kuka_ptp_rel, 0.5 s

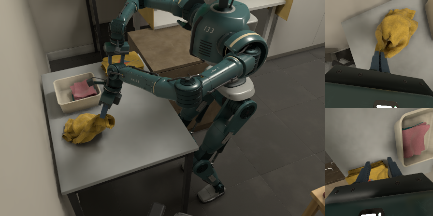R joints 84 58 -88 114 78 -84 -32, 448 -246 153, 16 0 -99, 99 -3 16, 48. L joints 91 23 -97 83 71 -73 32, 594 87 163, 39 1 -92, -48 -85 -22, 3. Torso joints 391. Base. Camera 694 967 988, -28 -68 -68, -92 38 0

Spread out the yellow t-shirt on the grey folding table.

R: PTP_REL {A1 -0.21, A2 -0.01, A3 -0.12, A4 -0.05, A5 -0.22, A6 0.24, A7 0.00}
L: PTP_REL {A1 7.50, A2 4.73, A3 0.49, A4 12.23, A5 -1.37, A6 -3.85, A7 -5.45}
L: GRIP(0.0)
SET_torso({t1 1.9})
